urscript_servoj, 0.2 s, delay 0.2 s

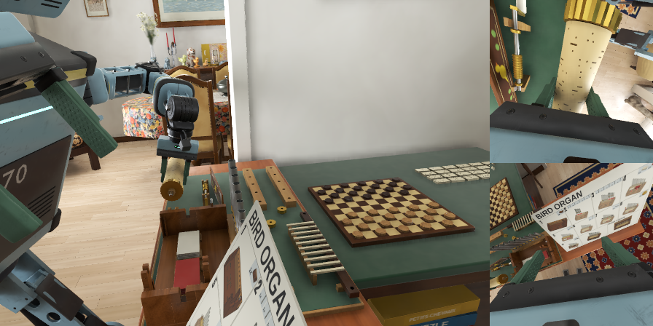R joints 131 73 -65 134 -83 95 -118, 401 -294 365, 49 11 -87, 3 -99 -11, 110. L joints 118 80 -108 139 -89 83 -20, 275 318 92, -24 -5 -97, -95 -20 24, 50. Torso joints 413. Base. Camera 561 -511 453, -8 93 -36, 100 7 -5
servoj([2.2799, 1.2824, -1.1387, 2.3430, -1.4426, 1.6601, -2.0519]) # right
rq_move(0) # right
servoj([2.0539, 1.3915, -1.8877, 2.4202, -1.5509, 1.4538, -0.3461]) # left
rq_move(138) # left
set_torso([0.413])
set_base([0.000, 0.000, 0.0000])

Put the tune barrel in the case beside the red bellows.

servoj([2.2808, 1.2826, -1.1379, 2.3431, -1.4416, 1.6608, -2.0518]) # right
servoj([2.1214, 1.0834, -1.8047, 2.4328, -1.4701, 1.4390, -0.0273]) # left
rq_move(161) # left
set_base([0.000, 0.000, 0.0001])
